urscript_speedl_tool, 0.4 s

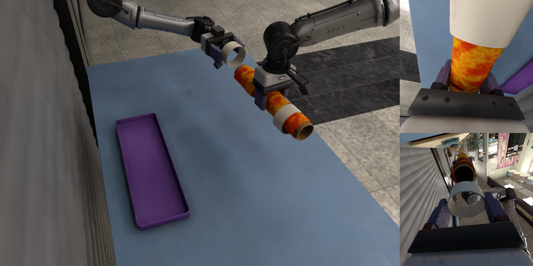R 92 510 911, 49 0 -87, 87 0 49, 70. L 190 546 716, 0 100 0, -90 0 -45, 54. Camera 706, 0 68 73, 100 0 0

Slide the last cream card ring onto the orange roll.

speedl(in_tool([0.063, -0.037, 0.017, -0.65, -0.02, 0.00]), a=5) # right
rq_move(74) # right
speedl(in_tool([0.000, 0.000, 0.000, 0.00, 0.00, 0.00]), a=5) # left
rq_move(117) # left
